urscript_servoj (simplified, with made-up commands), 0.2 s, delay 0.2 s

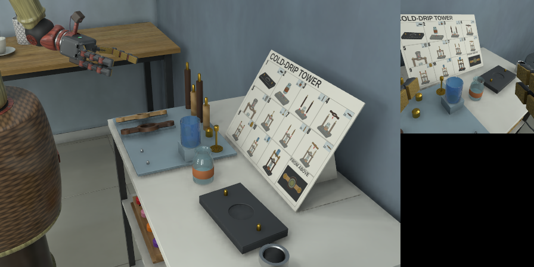R joints -38 -31 83 106 -85 77 -33, 417 -34 277, 60 -76 -24, -74 -65 19, 132. Torso joints 248. Base. Camera 43 -1087 664, 44 76 -48, 86 -50 -2
servoj([-0.6679, -0.5476, 1.4556, 1.8561, -1.4828, 1.3423, -0.5742])
rq_move(0)
set_torso([0.248])
set_base([0.000, 0.000, 0.0000])

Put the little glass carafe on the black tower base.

servoj([-0.6628, -0.5527, 1.4554, 1.8622, -1.4876, 1.3392, -0.5723])
set_base([-0.016, -0.070, 0.0009])
